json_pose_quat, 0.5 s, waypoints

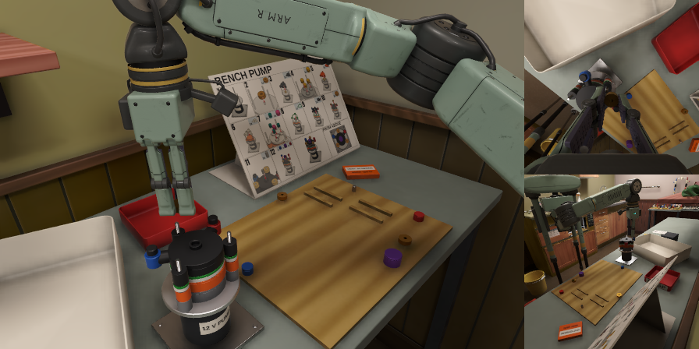R 620 311 989, 0 0 -100, 93 -37 0, 21. Base. Camera 200 349 1237, 83 -31 -47, -36 -93 -2
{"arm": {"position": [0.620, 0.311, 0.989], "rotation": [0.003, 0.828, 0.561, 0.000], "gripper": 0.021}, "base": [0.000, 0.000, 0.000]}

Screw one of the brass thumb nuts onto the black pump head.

{"arm": {"position": [0.615, 0.321, 0.983], "rotation": [-0.001, 0.816, 0.578, 0.000], "gripper": 0.013}}
